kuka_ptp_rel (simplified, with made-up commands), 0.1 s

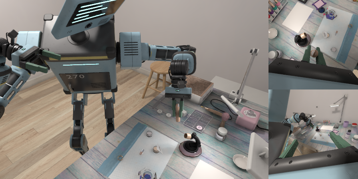R joints 87 27 -6 143 -84 82 13, 342 -80 378, 18 95 -26, 98 -18 4, 110. L joints -24 75 66 134 -103 72 6, 417 433 144, 53 -8 -85, -40 -90 -16, 17. Torso joints 328. Camera 1051 170 719, -82 9 -56, 10 100 1

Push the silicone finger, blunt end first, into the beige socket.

L: PTP_REL {A1 -0.38, A2 3.41, A3 -0.78, A4 1.62, A5 -4.43, A6 2.27, A7 5.80}
L: GRIP(0.4)
